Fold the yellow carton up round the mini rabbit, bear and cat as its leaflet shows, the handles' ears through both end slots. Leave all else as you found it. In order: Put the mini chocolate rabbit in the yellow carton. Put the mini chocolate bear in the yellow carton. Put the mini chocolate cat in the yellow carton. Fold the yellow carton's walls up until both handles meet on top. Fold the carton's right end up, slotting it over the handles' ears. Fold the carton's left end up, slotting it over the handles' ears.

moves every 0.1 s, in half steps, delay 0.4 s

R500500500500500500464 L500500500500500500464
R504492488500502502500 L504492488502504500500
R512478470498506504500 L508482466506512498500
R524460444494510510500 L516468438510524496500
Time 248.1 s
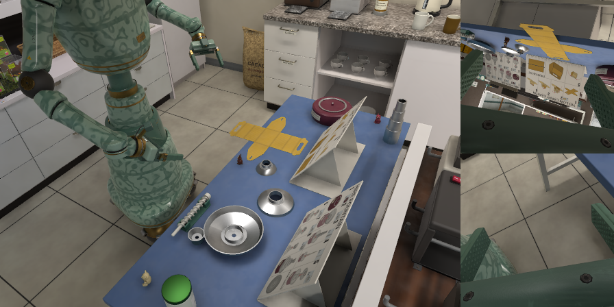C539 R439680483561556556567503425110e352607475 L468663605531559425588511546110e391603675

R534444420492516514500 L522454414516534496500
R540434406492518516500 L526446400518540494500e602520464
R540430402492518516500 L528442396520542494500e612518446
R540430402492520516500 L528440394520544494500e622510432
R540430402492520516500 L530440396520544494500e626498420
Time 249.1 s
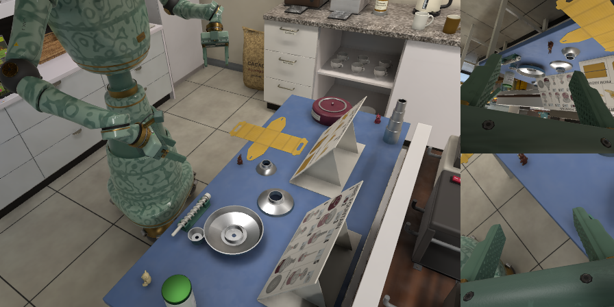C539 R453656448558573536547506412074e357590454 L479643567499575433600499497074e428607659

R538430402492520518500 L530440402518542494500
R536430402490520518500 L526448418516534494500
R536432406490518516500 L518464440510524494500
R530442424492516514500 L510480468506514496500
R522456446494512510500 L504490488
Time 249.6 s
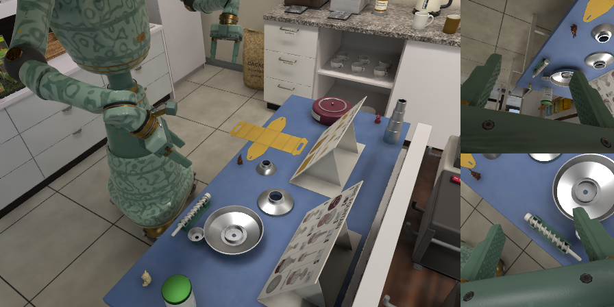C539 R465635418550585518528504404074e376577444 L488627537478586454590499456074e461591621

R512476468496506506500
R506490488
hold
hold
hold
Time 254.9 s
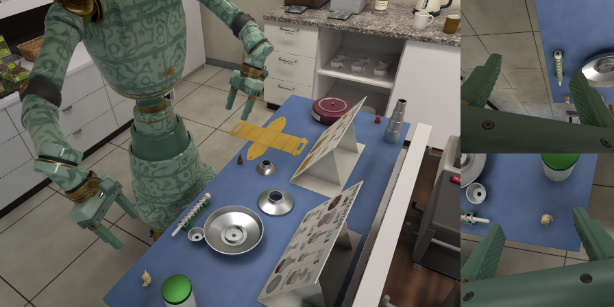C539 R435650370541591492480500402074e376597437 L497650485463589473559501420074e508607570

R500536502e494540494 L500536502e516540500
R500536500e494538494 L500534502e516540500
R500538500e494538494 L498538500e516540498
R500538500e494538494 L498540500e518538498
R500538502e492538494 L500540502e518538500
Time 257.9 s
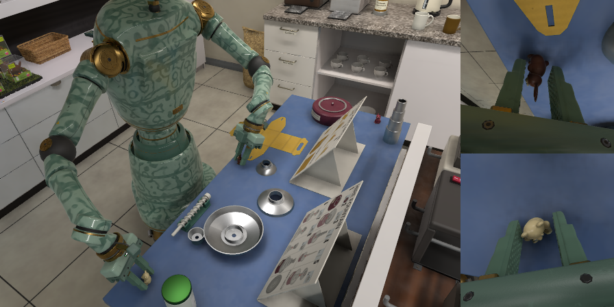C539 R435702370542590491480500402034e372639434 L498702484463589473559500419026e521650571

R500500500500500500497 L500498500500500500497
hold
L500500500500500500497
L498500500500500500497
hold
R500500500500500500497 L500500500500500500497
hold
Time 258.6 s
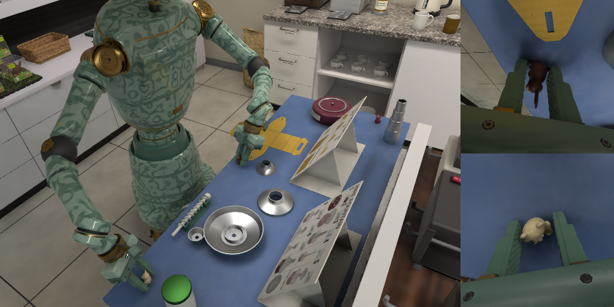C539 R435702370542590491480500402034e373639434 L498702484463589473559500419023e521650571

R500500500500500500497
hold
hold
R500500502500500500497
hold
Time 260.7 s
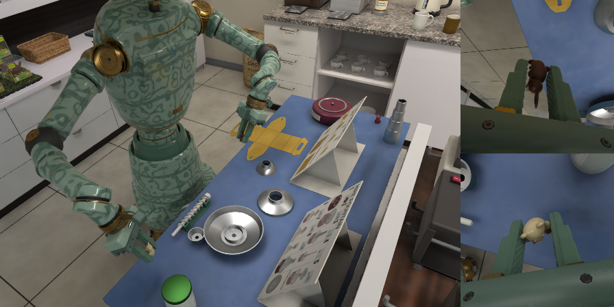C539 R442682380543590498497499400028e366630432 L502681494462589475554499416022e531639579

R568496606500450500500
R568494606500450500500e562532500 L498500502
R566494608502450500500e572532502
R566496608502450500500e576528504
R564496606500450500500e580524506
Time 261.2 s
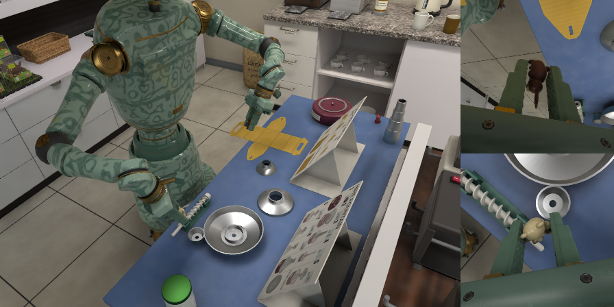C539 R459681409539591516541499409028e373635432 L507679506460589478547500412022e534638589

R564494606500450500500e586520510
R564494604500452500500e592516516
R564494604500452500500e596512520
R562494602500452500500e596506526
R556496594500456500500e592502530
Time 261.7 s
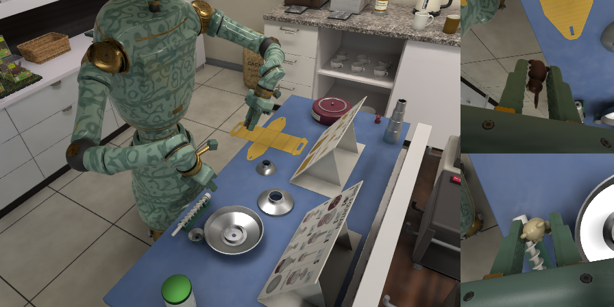C539 R479680440525591533580499441028e397644433 L507679506460589479547500411022e534638589

R544496574500466500500e572500528
R530496550500476500500
R514498526
R504498508
hold
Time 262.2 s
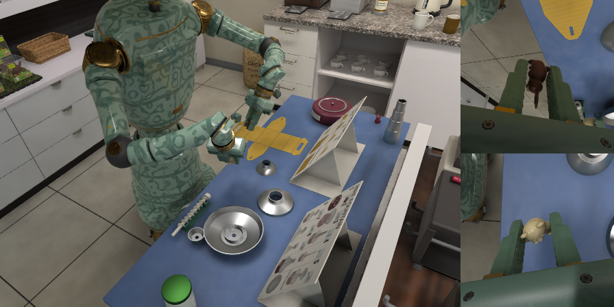C539 R493679464510591540597500477028e417645439 L507679506460589479547500411022e534638589

hold
hold
hold
R498500500
hold
R498498500
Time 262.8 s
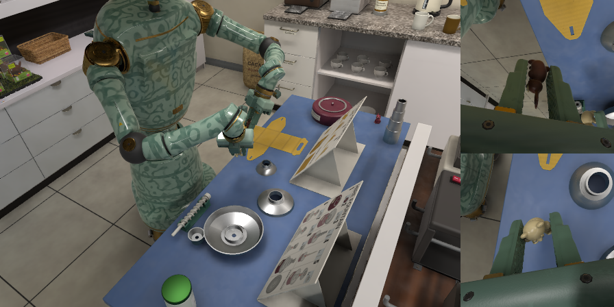C539 R498679471506591541599500487028e424645441 L507679506460589479547500411022e534638589

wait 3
B500505496
B499514490
R500500502500498500500 B498524483
B497533477
R500498502 L500498502 B497541471
B497549466
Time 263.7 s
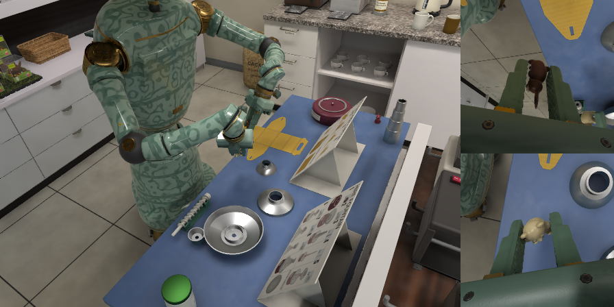C539 R497679471506591541599500486028e423645443 L507679506459589479546500411022e536638590

B497555462
B497559459
B497562457
B496563455
B496562456
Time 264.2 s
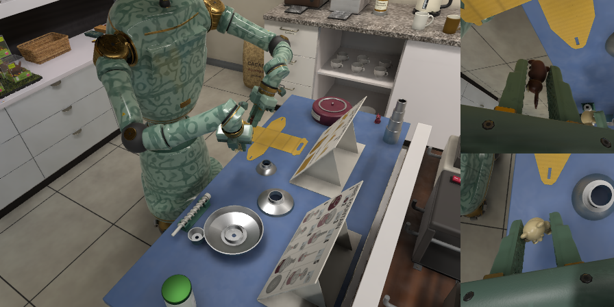C539 R499679480510591541597500477028e422645461 L512679514458589483537500407022e550638594

B497561458
B497557460
B497552464
B497545469
B497537474
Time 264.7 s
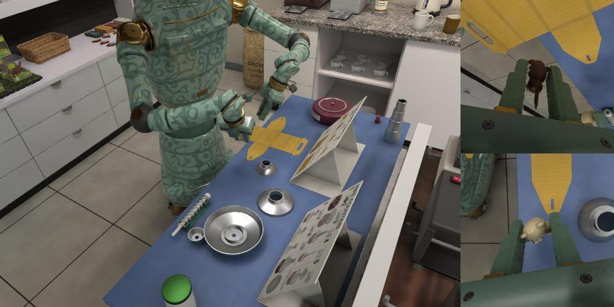C539 R502679492516591539593500463028e423645482 L520679524455589490523500403022e567638597

B498528480
B499518487
B499508494
hold
hold
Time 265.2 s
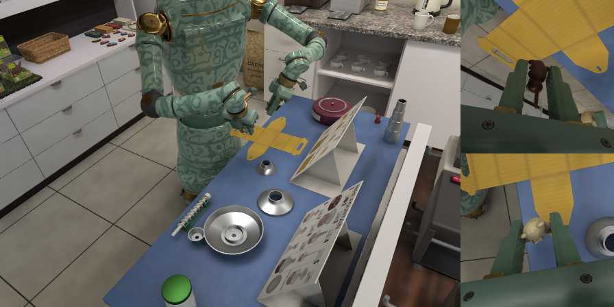C539 R506679502521591536587500451028e427645502 L529679531454589495510500401022e585638598

hold
hold
L504514500
L506532500
L506550500
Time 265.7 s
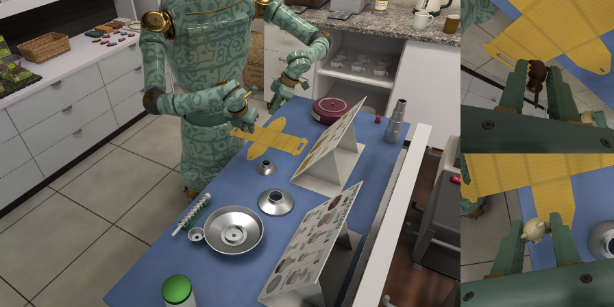C539 R507679503521591536586500449028e428645505 L530679532454589496508500400022e588638597

L502560500
L500564500
L500562500
L500548500
L498534502
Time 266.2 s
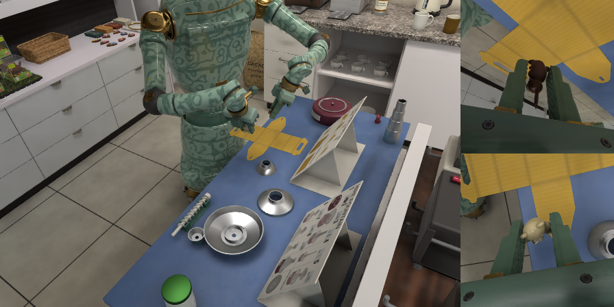C539 R507679503521591536586500449028e428645505 L531687532454589497508500400022e586643599

L500524500
L500520500500500498516
hold
hold
L500498502
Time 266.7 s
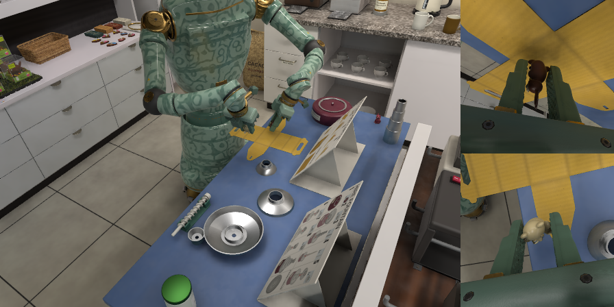C539 R507679503521591536586500449028e428645505 L531700532454589497508500400022e582648600

hold
hold
hold
hold
L504478500
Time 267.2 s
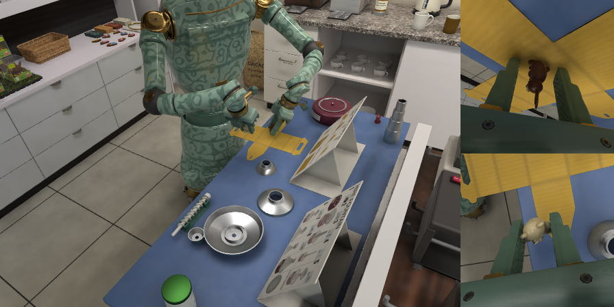C539 R507679503521591536586500449028e428645505 L531702532455589497507500400038e582649600

L512454502
L520430502
L528420504500496500522e528462506
L550432504500486502500
L574456504498474502500
L598480504498462502500
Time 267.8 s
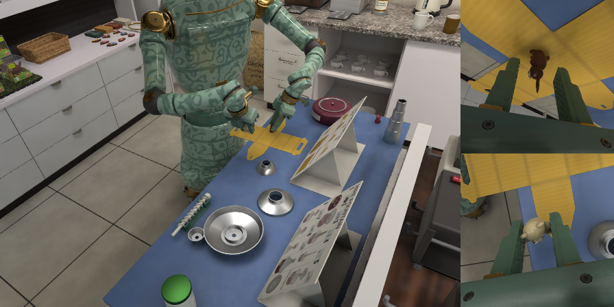C539 R507679503521591536586500449028e428645505 L533696532455589497508500400038e584646600

R502500502 L612494506498454504500
R512504512 L618502508498450504500
R526512526 L620502506498450502500
R536518534 L622500506498450502500
R542520538 L622500506498450502500
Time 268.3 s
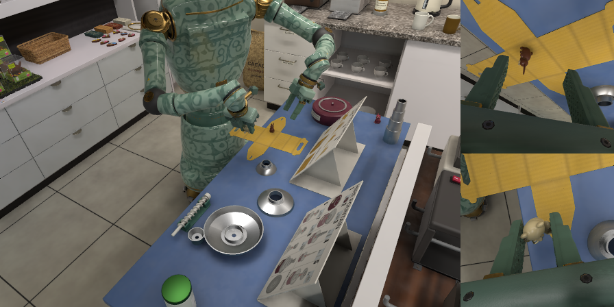C539 R507679503522591536586500449028e428645505 L552683533456589485530499405060e593638609

R544520540 L622502508498448502500
R542520540e538520520 L622500508496448502500
R536518534 L622500508496450500500
R530514528 L622502508498450500500
R518508516 L622500508498450502500
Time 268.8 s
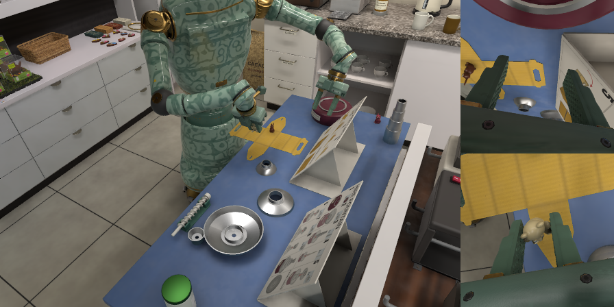C539 R515683511521591536586500449028e434647508 L584684535466587465570499428060e599634625

L622500508498450502500
L618500508498452500500
R498498500 L610500508498454500500
R498498500502500500500 L586500506498464500500
L558498504498476500500
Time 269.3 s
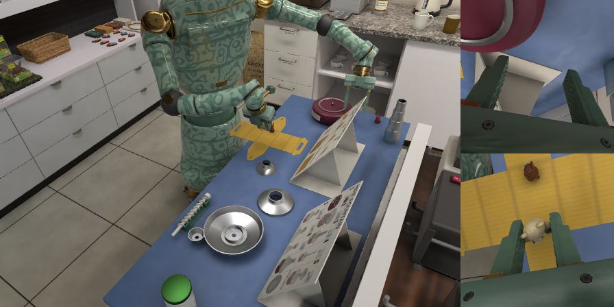C539 R523687518521591536586500449028e441651512 L617684537484586451595500468060e600632631

L528498502498488500500
hold
R500498502
hold
hold
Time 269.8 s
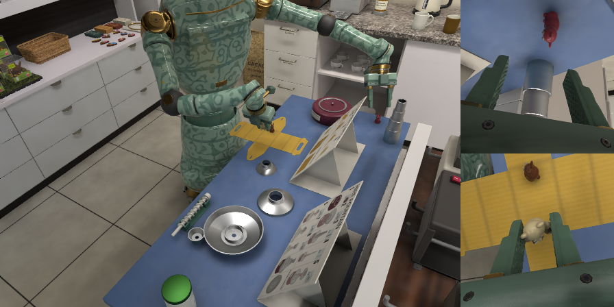C539 R523687518521591537586500449028e441651512 L641684540500585447600500500060e600631628

hold
L498498500
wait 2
R500514500 L504512500500500500497
R500532500 L508530500
R500546500 L506548502500498500497
R498552500 L504556502
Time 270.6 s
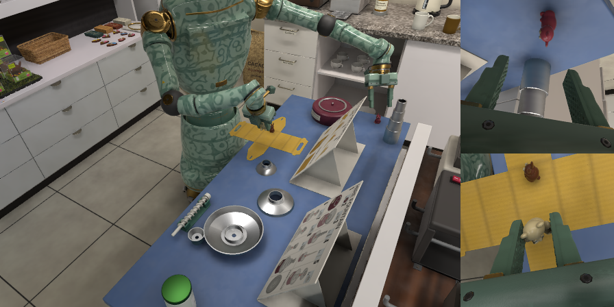C539 R523687518521591537586500449028e441651512 L641684539500585447600500500060e600631628

R498544502 L500552500500500500497
R500532502 L500542500
R500520500 L500530502500500498497
R498516500 L500520502
R498508500 L498510500500500500497
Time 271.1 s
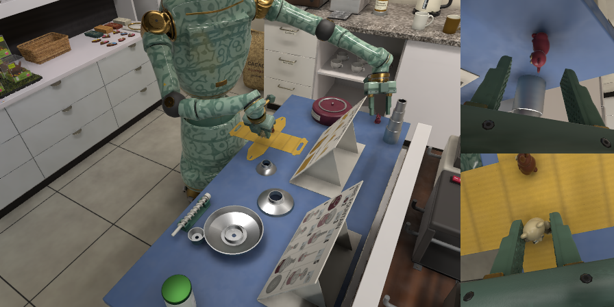C539 R523698518521591537586500449028e441655515 L642696539500585447600500501051e598636624

R500502500
L500500502500500500497
hold
L500498500500500500497
R500502502498500500516
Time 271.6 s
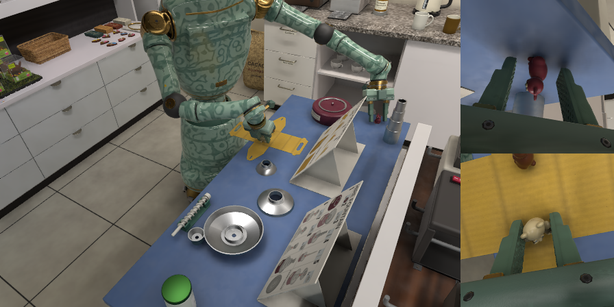C539 R523702518521590537586500449028e442656517 L642702539500585447600500500045e597638622

Re502506506 L500498500500500500497
hold
R498502500 L500498500500500500497
hold
L500498500500500500497
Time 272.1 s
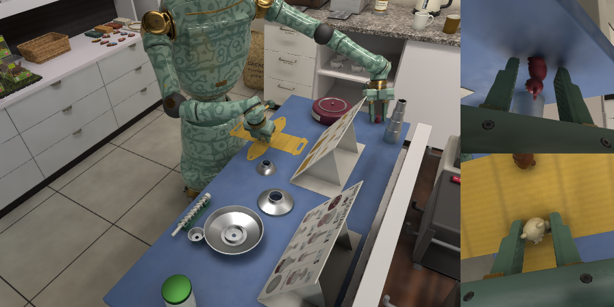C539 R523702518522591536586500450044e442657517 L642702540500585447600500500036e597638622

hold
L498500500500500500497
hold
L500498500500500500497
L500498502
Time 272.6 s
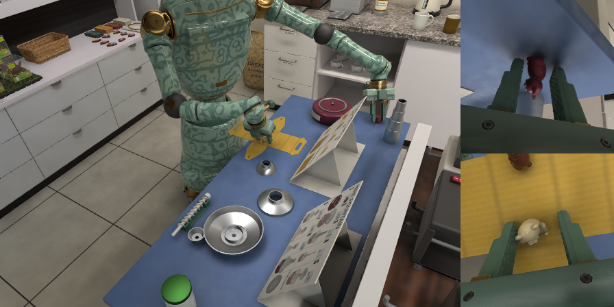C539 R523702518521591536586500450044e442657517 L642701540500585447600500500030e597638622

L500498500500500500497
hold
L498500500500500500497
hold
hold
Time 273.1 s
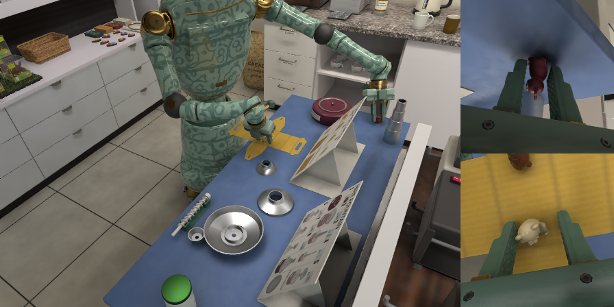C539 R523702518522591536586500449044e442657517 L642701540500585447600500501021e597638622

L500500502500500500497
hold
hold
L500502500500500498497
hold
hold
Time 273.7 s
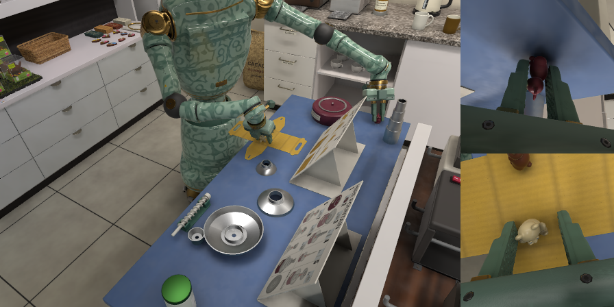C539 R523702518522591536586500449044e442657517 L642701539500585447600500500019e597638622

R496476494 L500478500
R492450490 L500450500
R490422486 L496422500500502500500
R488414486498494498497 L486416500500504500500
R490436496492476494500 L458432494500514500500
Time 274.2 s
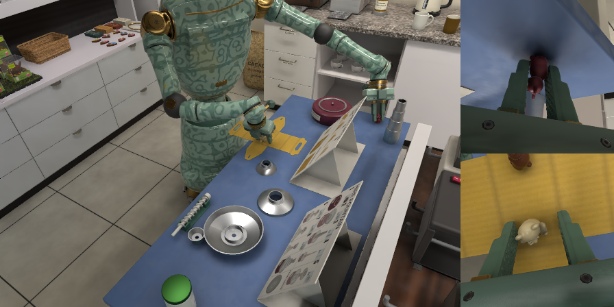C539 R523702518522591536586500449044e442657517 L642701540501585447600500500019e597638623

R492468514486456490497e506492496 L426456488500526500500
R496492526482444488500e510506508 L396480482500538500500
R498500530480438486497e512510510 L376494480500546502500
R498504530478436486500e510512510 L366502478500548502500
R496502528478436486497e508512510 L364504478500550500500
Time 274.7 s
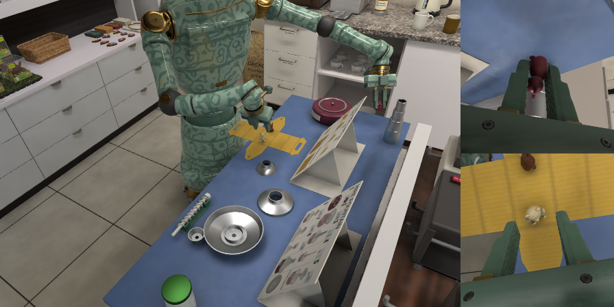C539 R521685515521591535590496456041e440649510 L638684539498585447600499496019e600631628

R492500526480436488500e504510510 L364504480500550500500
R488498526482434488497e502508510 L364502480500550502500
R486498524482434490500e502508506 L364502480500550502500
R484496522482434490497e500506504 L366502480500550500500
R482494522484434492500e498504502 L368502480500548500500
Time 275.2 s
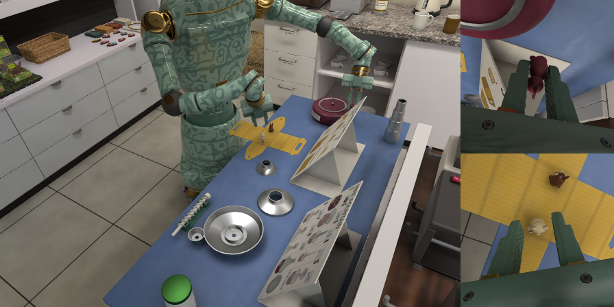C539 R520684523515595527596480519032e442652513 L603682532476585453589499454019e599634628

R480492522484434492497e498502502 L368500482500548500500
R480494522484432492500e496504504 L368502482500548500500
R478496520486432494497e496504504 L370502482500548500500
R476496522486432496500e492496494 L374502484500548500500
R474496522488432496497e490490486 L382502486500544500500
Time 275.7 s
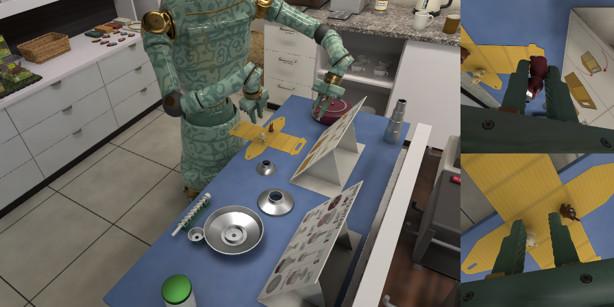C539 R516683529510598519564479574023e442654514 L568683527458585468560499420019e595639614

R472500520488432496500e488492490 L406500488500536500500
R472504520488434498496e488492490 L436500492500524500500
R470510522490432500500e486496494 L466498498500512500500
R470516522490432500500e484498494
R468524522492432500500 L500498500
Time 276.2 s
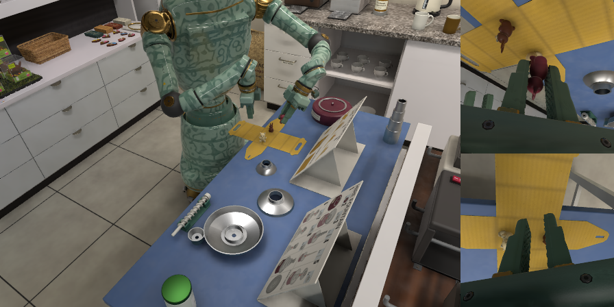C539 R509683534506599511506488599017e439653513 L535684522448585489521500402019e584642595

R466530520492432502500e478514506
R466534520492432502500e476514508
R468532518492436502500e476520514
R474526514494450502500
R480520510496466502500
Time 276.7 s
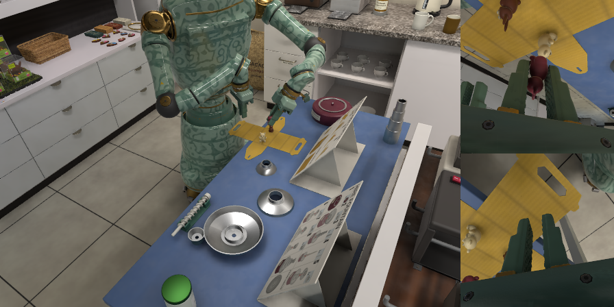C539 R501687540502600505446497584013e435654513 L529684521448585493513500401019e582642592

R490510506498482500500
hold
hold
hold
hold
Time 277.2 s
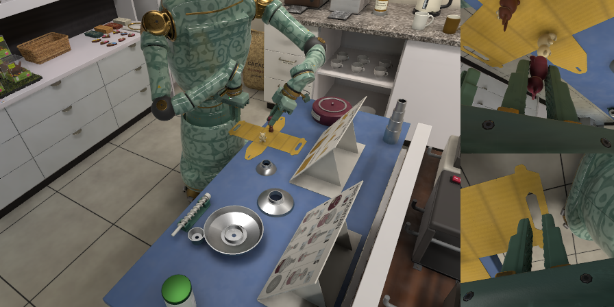C539 R494694543500600500415500553013e430658516 L529684521448585493513500401019e582642592

L496504500500492500500
L492510500500486500500
L490524500500484500500
L492538500500486500500
L496550500500490500500
L498552500
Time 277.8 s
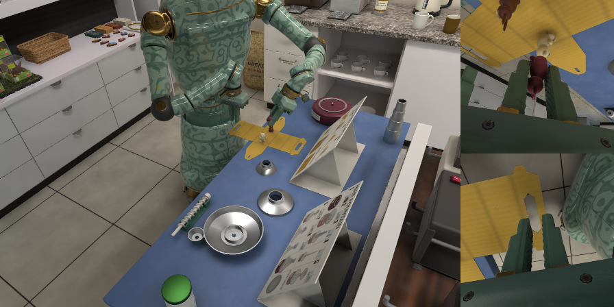C539 R494694543500600500414500550013e430659516 L528685521448585491517500401019e582642593

L500542500
L500532502
L500522500
L498516500500500500508
L500508500
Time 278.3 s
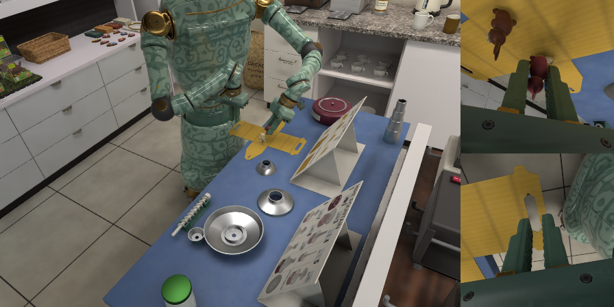C539 R494694543500600500414500550013e430659516 L527697521449585487525500403019e579649596

hold
hold
hold
hold
hold
